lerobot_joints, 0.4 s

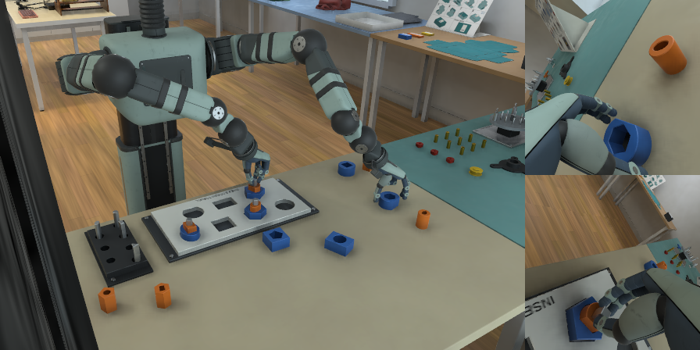R joints 106 0 61 94 22 -22 -94, 372 139 66, -1 -1 -100, -34 94 0, 9, tips 12 28 104, 20 49 105, 5 49 105, -9 34 50. L joints 110 21 13 70 50 -8 34, 572 448 27, 0 1 -100, -25 -97 0, 69, tips 13 2 105, 20 -80 106, 5 -80 106, -8 -34 55. Torso joints 715. Base. Camera 1344 -406 698, -75 44 -49, 50 87 1
{"right_j1.pos": 106.4, "right_j2.pos": 0.3, "right_j3.pos": 61.3, "right_j4.pos": 93.5, "right_j5.pos": 22.4, "right_j6.pos": -22.4, "right_j7.pos": -94.5, "right_grip.pos": 11, "right_thumb_x.pos": 12.0, "right_thumb_y.pos": 28.1, "right_thumb_z.pos": 104.1, "right_index_x.pos": 19.9, "right_index_y.pos": 49.4, "right_index_z.pos": 104.8, "right_middle_x.pos": 5.4, "right_middle_y.pos": 49.0, "right_middle_z.pos": 104.9, "right_ring_x.pos": -8.6, "right_ring_y.pos": 33.8, "right_ring_z.pos": 49.8, "left_j1.pos": 110.5, "left_j2.pos": 20.9, "left_j3.pos": 13.0, "left_j4.pos": 69.5, "left_j5.pos": 50.4, "left_j6.pos": -8.5, "left_j7.pos": 34.1, "left_grip.pos": 86, "left_thumb_x.pos": 12.7, "left_thumb_y.pos": 1.9, "left_thumb_z.pos": 104.6, "left_index_x.pos": 20.0, "left_index_y.pos": -79.9, "left_index_z.pos": 105.7, "left_middle_x.pos": 5.1, "left_middle_y.pos": -80.2, "left_middle_z.pos": 105.7, "left_ring_x.pos": -8.2, "left_ring_y.pos": -34.0, "left_ring_z.pos": 55.1, "t1.pos": 714.6, "forward.pos": 0.0, "left.pos": 0.0, "turn_left.pos": 0.0}

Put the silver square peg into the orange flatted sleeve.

{"right_j1.pos": 106.0, "right_j2.pos": 0.2, "right_j3.pos": 60.9, "right_j4.pos": 93.3, "right_j5.pos": 22.1, "right_j6.pos": -22.2, "right_j7.pos": -94.7, "right_grip.pos": 0, "right_thumb_x.pos": 12.0, "right_thumb_y.pos": 32.2, "right_thumb_z.pos": 103.4, "right_index_x.pos": 19.0, "right_index_y.pos": 47.2, "right_index_z.pos": 104.1, "right_middle_x.pos": 5.1, "right_middle_y.pos": 46.1, "right_middle_z.pos": 103.4, "right_ring_x.pos": -8.7, "right_ring_y.pos": 34.5, "right_ring_z.pos": 49.2, "left_j1.pos": 110.4, "left_j2.pos": 20.9, "left_j3.pos": 13.0, "left_j4.pos": 69.4, "left_j5.pos": 50.4, "left_j6.pos": -8.5, "left_j7.pos": 34.1, "left_grip.pos": 84, "left_thumb_x.pos": 12.7, "left_thumb_y.pos": 0.4, "left_thumb_z.pos": 104.6, "left_index_x.pos": 20.0, "left_index_y.pos": -78.9, "left_index_z.pos": 105.7, "left_middle_x.pos": 5.1, "left_middle_y.pos": -79.5, "left_middle_z.pos": 105.7, "left_ring_x.pos": -8.2, "left_ring_y.pos": -33.6, "left_ring_z.pos": 54.8, "t1.pos": 714.6, "forward.pos": 0.0, "left.pos": 0.0, "turn_left.pos": 0.0}
